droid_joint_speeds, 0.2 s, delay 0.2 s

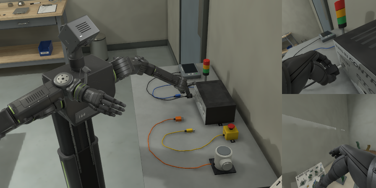R joints 120 60 -81 138 -126 67 -58, 452 -91 624, 52 66 -54, 85 -34 40, 81, tips 13 -10 103, 18 89 104, 3 90 105, -11 90 102, -24 88 86. L joints 125 131 -144 67 26 -52 131, 36 779 59, 22 30 -93, 79 -61 -1, 19, tips 13 -22 104, 20 -54 105, 6 -54 105, -9 -36 47, -18 -35 43. Torso joints 883. Base. Camera 1172 -607 1224, -64 55 -54, 68 73 -6

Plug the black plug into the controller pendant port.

[0.00, 0.00, 0.00, 0.00, 0.00, 0.00, 0.00, 0.00, 0.000, 0.000, 0.000, 0.000, 0.000, 0.000, 0.000, 0.000, 0.000, 0.000, 0.000, 0.000, 0.000, 0.000, 0.000, 0.16, 0.01, 0.04, -0.12, -0.04, -0.01, -0.15, 0.95, 0.000, 0.000, 0.000, 0.000, 0.000, 0.000, 0.000, 0.000, 0.000, 0.000, 0.000, 0.000, 0.000, 0.000, 0.000, 0.001, 0.000, 0.000, 0.00]
